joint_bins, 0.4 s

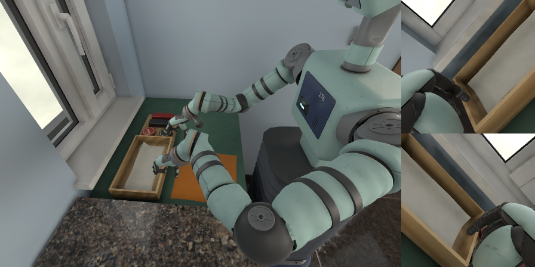R joints 39 17 -28 102 42 -112 81, 533 -99 113, 8 0 -100, 99 -8 8, 40, tips 13 3 105, 12 75 105, 6 36 62. L joints 73 47 -77 102 60 -78 100, 545 102 114, 7 -1 -100, -99 8 -7, 40, tips 12 -3 104, 12 -75 105, 6 -37 62. Torso joints 312. Base. Camera 409 506 663, 3 -75 -66, -100 -3 0

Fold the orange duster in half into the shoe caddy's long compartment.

87 118 113 176 124 88 156 125 128 128 128 128 128 128 128 128 128 111 145 117 183 116 104 166 125 128 128 128 128 128 128 128 128 128 129 128 128 128
